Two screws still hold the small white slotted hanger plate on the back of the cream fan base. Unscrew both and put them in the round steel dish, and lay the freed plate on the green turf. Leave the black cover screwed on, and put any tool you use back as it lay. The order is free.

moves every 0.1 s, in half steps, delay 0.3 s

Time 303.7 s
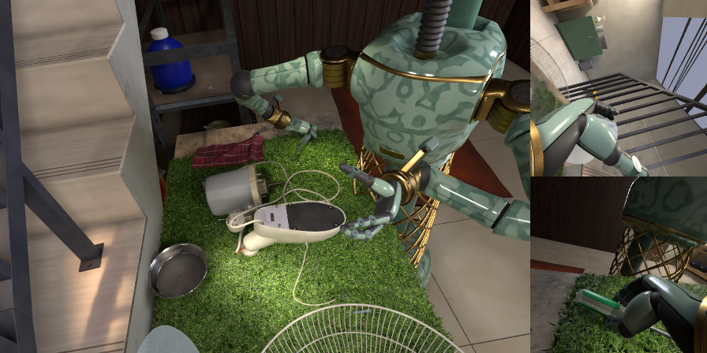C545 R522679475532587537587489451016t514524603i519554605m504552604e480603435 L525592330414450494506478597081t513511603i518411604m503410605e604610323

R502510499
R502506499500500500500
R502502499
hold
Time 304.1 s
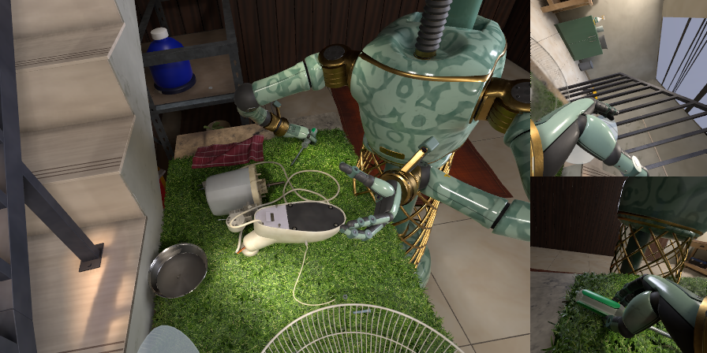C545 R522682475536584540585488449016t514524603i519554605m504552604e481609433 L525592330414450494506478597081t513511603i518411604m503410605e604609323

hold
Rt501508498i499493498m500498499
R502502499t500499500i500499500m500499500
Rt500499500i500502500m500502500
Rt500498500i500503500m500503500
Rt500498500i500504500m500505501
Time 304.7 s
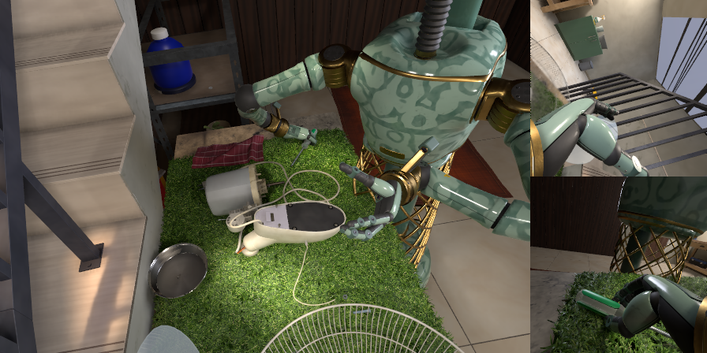C545 R522682474536584540585487449017t513524603i518554605m504552604e481610433 L525592330414450494506478597081t513511603i518411604m503410605e604609323

Rt500492500i500508500m500511501
R503500501t499489500i500508500m499514501
Rt499488501m499514501
Rt498490501i499503500m499506500
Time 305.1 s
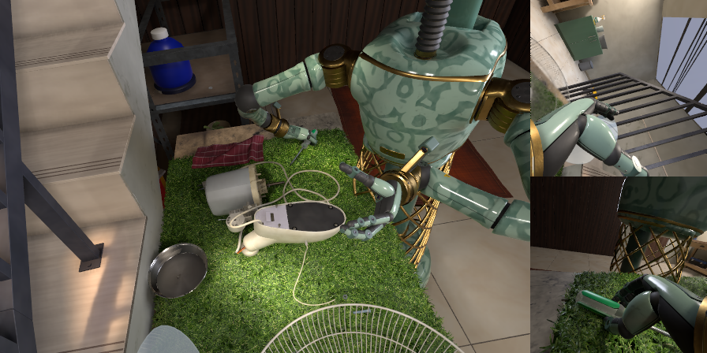C545 R522683474536584540585487449022t514521604i519558605m504554604e481610433 L525592330414450494506478597081t513511603i518411604m503410605e604610323

Rt498491501m500500501
Rm500497500
hold
R499500503
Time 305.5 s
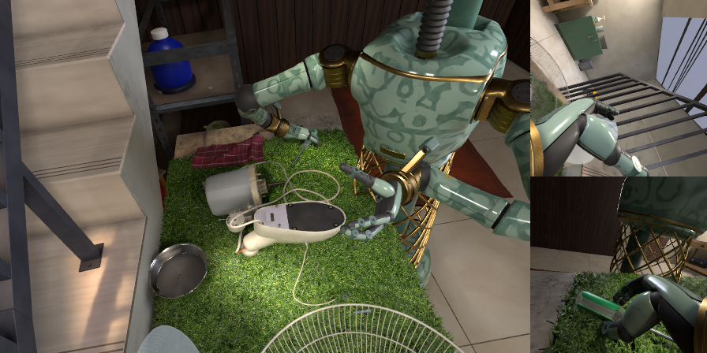C545 R523682474536584540585488449041t514513604i518565605m503568605e481610433 L525592330414450494506478597081t513511603i518411604m503410605e603610323

Rt497494500
R500500500
R502498499
Rt497498500
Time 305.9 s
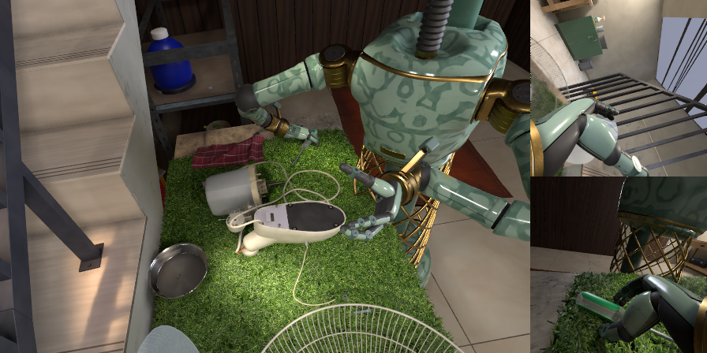C545 R522682475536584540585488449042t514510605i518565605m503565605e481609433 L525592330414450494506478597081t513511603i518411604m503410605e603610323

Rt498500500
Rt498501500
Rt499502500
Rt499503500
R502496499t499504500 L503496501
R503484501t499504500e500484500 L503484501e498484501
R503468501t501503500e500468500 L503468501e500468500
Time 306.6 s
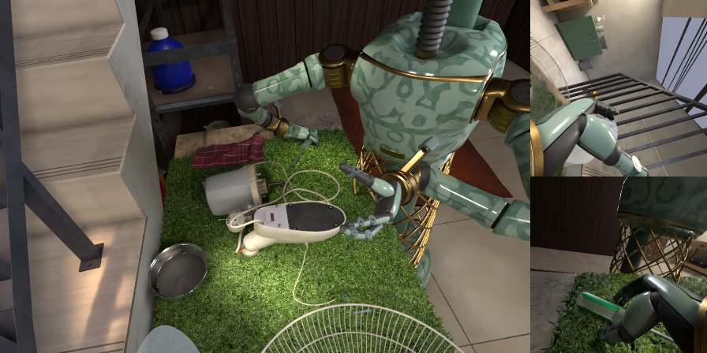C545 R522682474536584540585488449044t512509605i518565605m503565605e481609433 L525592330414450494506478597081t513511603i518411604m503410605e604610323

R503454501e499458498 L504456500e500458500
R503450501e499454496 L504450500e497454499
R502454499t501501500e499458496 L502454499e497456499
R502460499e501462497 L502460499e498462501
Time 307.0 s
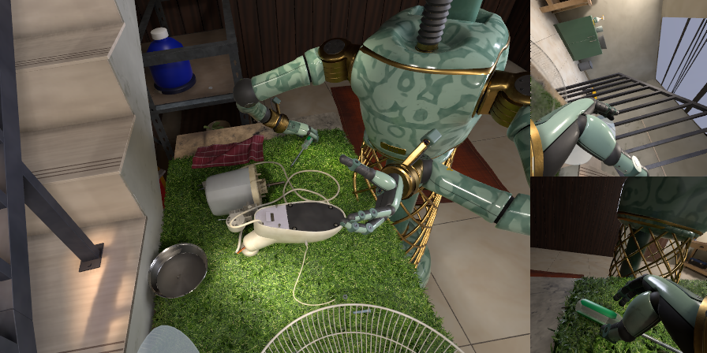C545 R522675474536585540585488449040t512512605i518565605m503565605e481602433 L525586330414450494506478597081t513511603i518411604m503410605e604603323

R503462501e502462499 L503462501e498462501
R503464501e502462499 L503462501e498460501
R502472499e503470501 L503472501e499466503
hold
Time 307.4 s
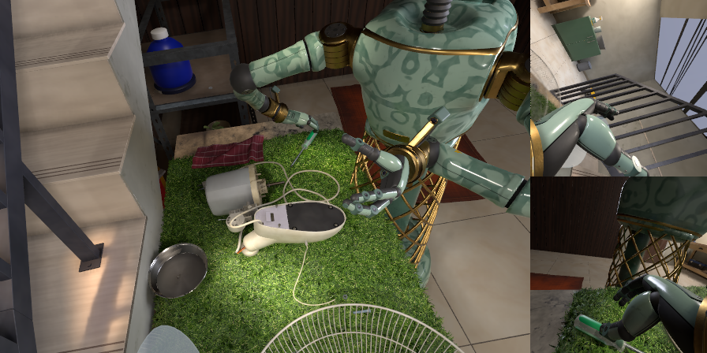C545 R522665474536584540585488449040t512513605i518565605m503565605e481593432 L525576330414450494506478597081t513511603i518411604m503410605e603594323

hold
hold
hold
R503498501
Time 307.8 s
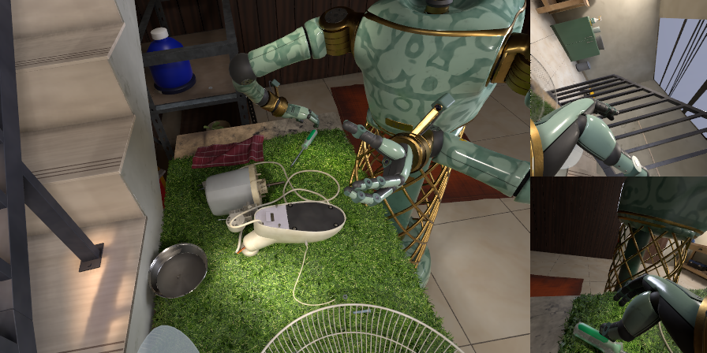C545 R523662474536584540585488449040t512513605i518565605m503565605e481589433 L525573330414450494506478597081t513511603i518411604m503410605e604590323

Ri500501500 L504498500
Rt500498501i499504501m500496499
Rt500490501i498512501m500483490
Rt500482500i496519500m501473473
Rt500480498i496519498m502477464
Rt500484497i497513497m502487471
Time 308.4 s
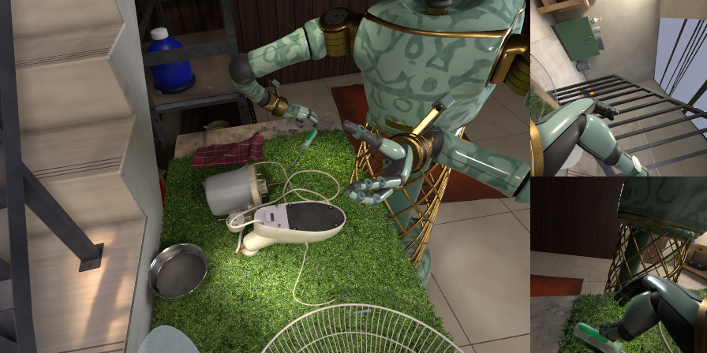C545 R523662474536584540585488449042t512511605i517569606m503560603e481589433 L525572330414450494506478597081t513511603i518411604m503410605e604590323

Rm501498484
Rm500498494
Rm500500495
hold
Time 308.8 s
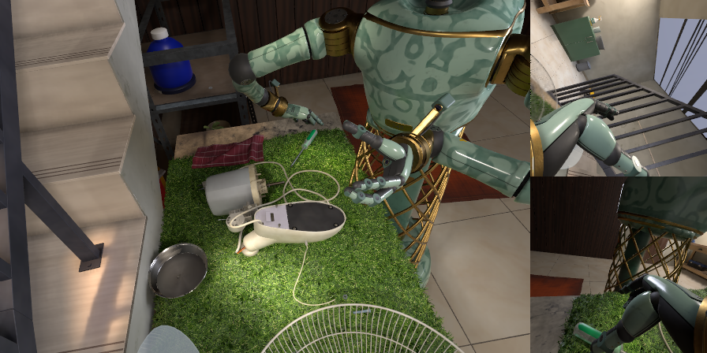C545 R523662474536584540585488449059t512491603i513587604m505537567e481589433 L525572330414450494506478597081t513511603i518411604m503410605e604590323

hold
hold
R501496474501510504500t501505502i500497501
R497490443500522506500t501510500i500491497
R492486413500534511500t501515494i500488492
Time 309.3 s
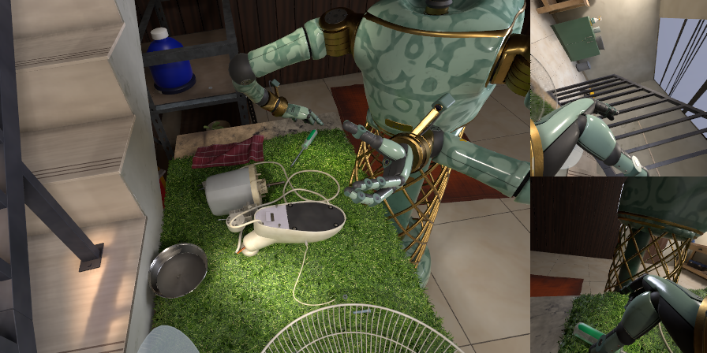C545 R523662474536584540585488449060t512489603i513587605m505537562e481589433 L525572330414450494506478597081t513511603i518411604m503410605e604590323

R488482391501544515500t500514489i500489488
R483478384499548515500t499512487i500491488
R477478385499548515500t500511491i501490493e497438480
R472478387499548515500t501511496i501489497e502436484
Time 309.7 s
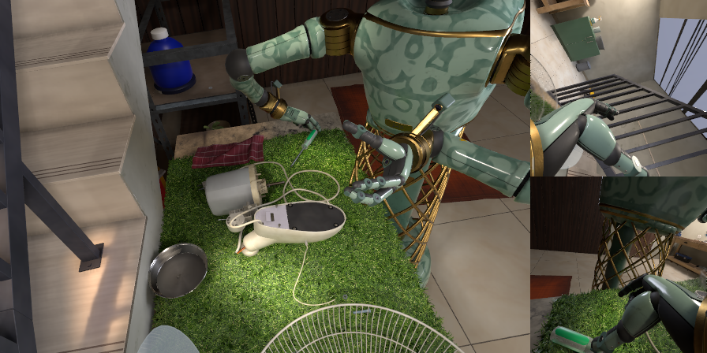C545 R521659459538587533574493433042t513502602i513575601m505537562e480580427 L525572330414450494506478597081t513511603i518411604m503410605e604590323

R467478391499548515500t501510498i501490499
R462476395499548515500t501511499i501489500
R458476396499548515500i501495500
R457476399499550515500i501495500
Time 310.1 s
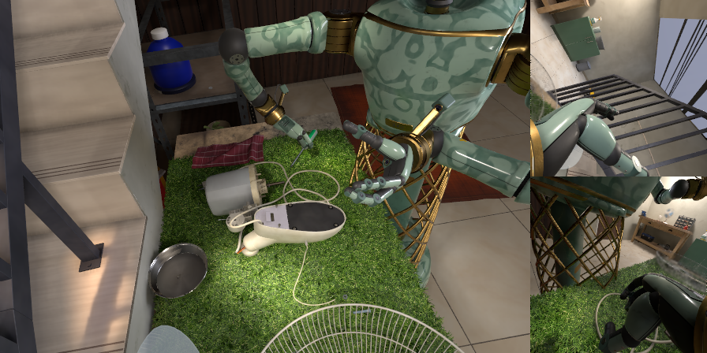C545 R515655434537591520546501411023t514515591i514563592m505537562e480566423 L525572330414450494506478597081t513511603i518411604m503410605e604590323

R456478401498552518500t500501501i500499500
R457482409499556520500t500497499i501493498m500500499
R461486416498556518500t500497500i500499500m500499500
R472492427500556517500t500501499i500497499
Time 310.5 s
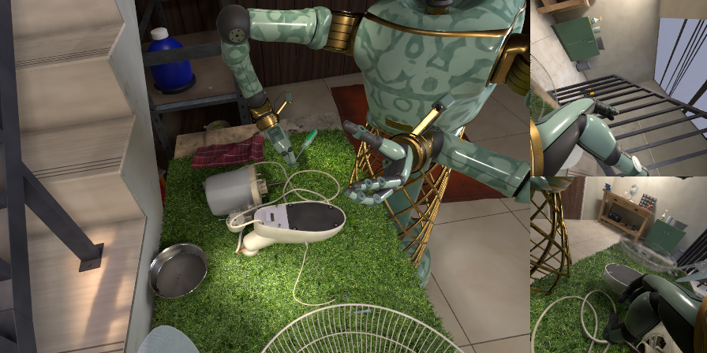C545 R505649410531595508510505401010t514524590i515555592m505537562e483555419 L525572330414450494506478597081t513511603i518411604m503410605e604590323

R480500437501556519500t501509497i501493497m500500498
R488506451501554519500t500502500i500501500m500500501
R495506464500552517500t500501501m500500501
R496506472500550517500i499505502
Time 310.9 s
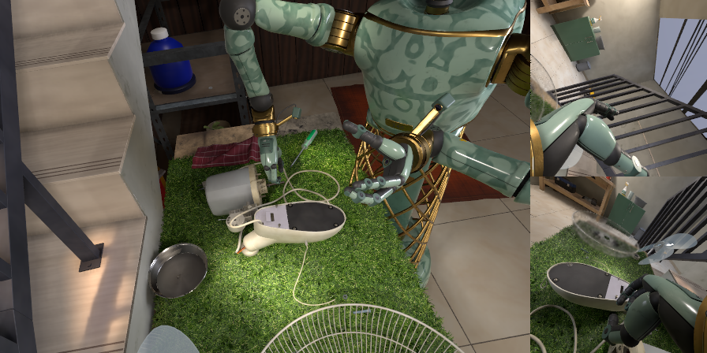C545 R496647393519598498468504405009t514523590i515552591m505536562e487551413 L525572330414450494506478597081t513511603i518411604m503410605e603590323

R498506477500550517500
R501502485500550517500
R503502492500550517500
R505502496499546515500
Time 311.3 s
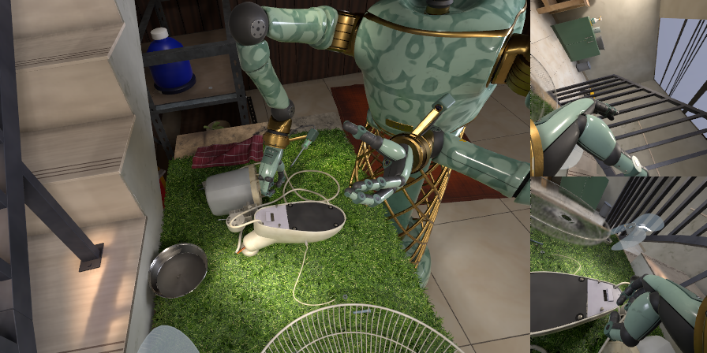C545 R494648384504600494434498425007t514525591i515553591m505536563e493555399 L525572330414450494506478597081t513511603i518411604m503410605e603590323

R506504500501542513500
R508510503502536510500
R506516504502528510500
R501522504500518506500
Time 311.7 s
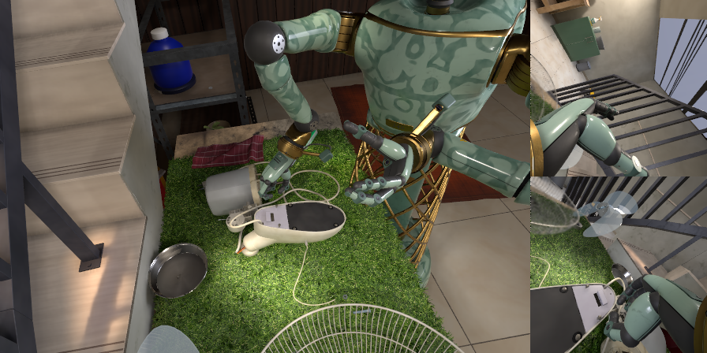C545 R494649382490599495412489453007t514525591i515553591m505536563e499560391 L525572330414450494506478597081t513511603i518411604m503410605e603590323

R499526503
R496524501
R496518501
hold
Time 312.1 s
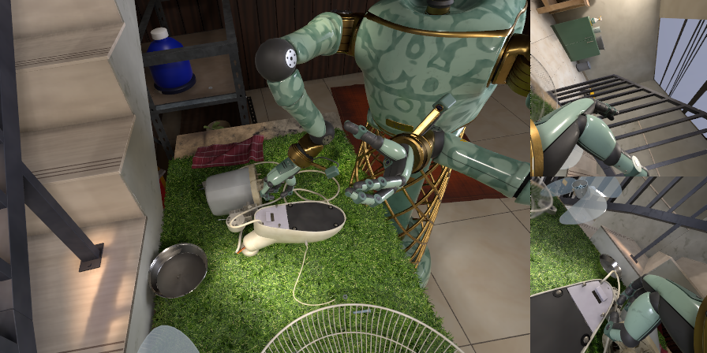C545 R495653382484599498406484470007t514525591i515553591m505536563e502566388 L525572330414450494506478597081t513511603i518411604m503410605e603590323

R501502502
hold
hold
hold
